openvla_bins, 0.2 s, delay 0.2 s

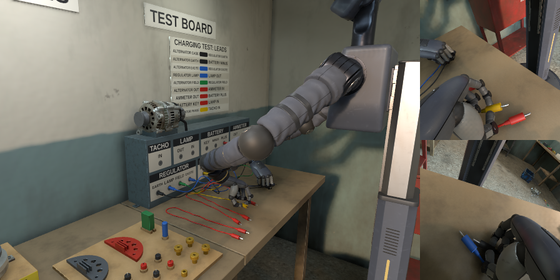R 266 231 1303, 12 95 27, 46 19 -87, 0, tips 18 37 105, 19 57 107, 6 44 70, -10 41 62, -21 39 56. L 126 257 1048, 20 98 -5, -77 13 -62, 0, tips 17 -36 106, 22 -56 108, 7 -44 64, -10 -41 57, -22 -41 52. Base. Camera 496, 0 -98 -21

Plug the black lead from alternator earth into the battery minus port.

128 120 127 128 128 128 1 128 128 128 128 128 128 128 128 126 128 128 127 128 128 127 128 128 128 128 128 128 0 128 128 128 128 128 128 128 127 127 128 127 127 128 128 128 128 128 128
